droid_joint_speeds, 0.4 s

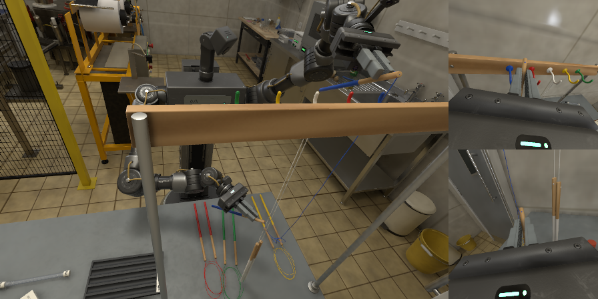R joints 56 14 -74 105 13 -52 -129, 634 78 264, 83 55 -12, 55 -84 -1, 8. L joints 136 18 -78 48 -62 -9 -72, 718 173 809, 95 -27 -17, -27 -96 0, 8. Torso joints 692. Base. Camera 1032 -205 922, -73 26 -63, 23 96 12

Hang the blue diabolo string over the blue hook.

[-0.03, 0.02, -0.04, -0.23, 0.16, 0.63, -0.04, 1.00, -0.14, 0.31, 0.05, 0.41, 0.11, -0.11, 0.02, 1.00, 0.000, 0.000, 0.000, 0.000]
